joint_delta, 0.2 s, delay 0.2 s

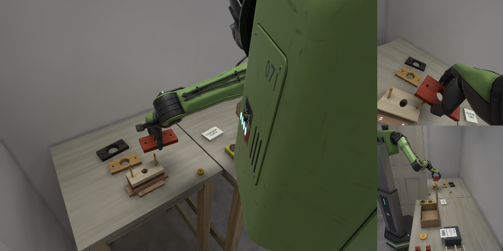R joints -32 49 122 -82 94, 304 -427 168, 3 -5 -100, 44 -90 5, 55, tips 15 11 124, 21 80 126, 4 81 125, -13 80 122. Torso joints 934. Base. Camera 179 153 686, 2 -78 -62, -100 -1 -2

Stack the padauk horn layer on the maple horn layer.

R499501501500502485t501524496i500485498m500493499r501497500 B488499587
